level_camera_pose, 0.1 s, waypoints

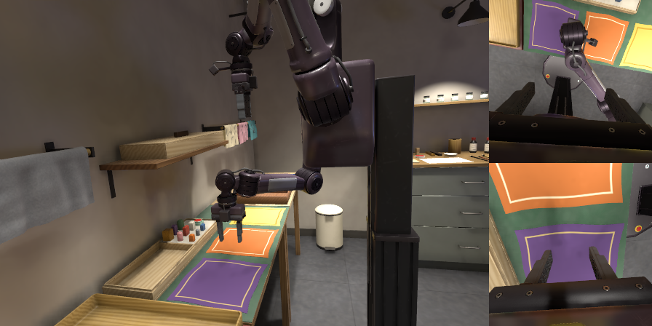R -80 418 917, 0 100 0, 96 0 -29, 57. L 2 -4 897, 1 100 3, 17 -3 98, 110. Base. Camera 519, -1 17 99, 100 7 0
R480604479500600500596500471057 L501499474501600503517497598110 B500500500

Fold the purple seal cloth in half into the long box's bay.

L494503479507598516472486595110
